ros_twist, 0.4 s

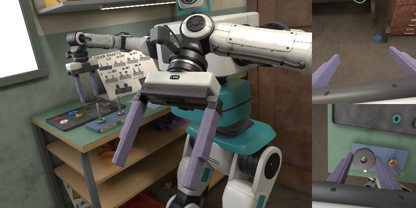R 308 -457 138, 0 0 -100, -99 -11 0, 58. L 511 319 211, 69 20 -69, 29 -96 0, 128. Base. Camera 687 615 429, -53 -78 -31, -79 59 -14

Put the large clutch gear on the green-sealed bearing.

right_twist: {linear: {x: -0.007, y: 0.018, z: 0.002}, angular: {x: 0.00, y: 0.00, z: 0.00}}
right_gripper: {position: 0.051}
left_twist: {linear: {x: 0.000, y: 0.000, z: 0.000}, angular: {x: 0.00, y: 0.00, z: 0.00}}
left_gripper: {position: 0.128}
cmd_vel: {linear: {x: 0.000, y: 0.000}, angular: {z: 0.000}}
